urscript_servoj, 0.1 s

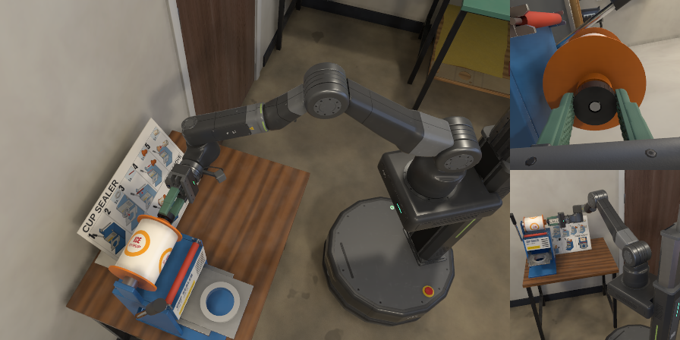R joints 13 68 40 97 71 166, 855 45 345, 54 84 0, 8 -6 99, 40. Torso joints 483. Base. Camera 743 548 1296, -12 -52 -84, -98 21 1
servoj([0.2197, 1.1942, 0.6952, 1.6862, 1.2419, 2.9021])
rq_move(163)
set_torso([0.483])
set_base([0.000, 0.000, 0.0000])

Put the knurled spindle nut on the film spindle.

servoj([0.2191, 1.1939, 0.6976, 1.6861, 1.2416, 2.8987])
rq_move(132)
set_base([0.000, 0.000, 0.0001])
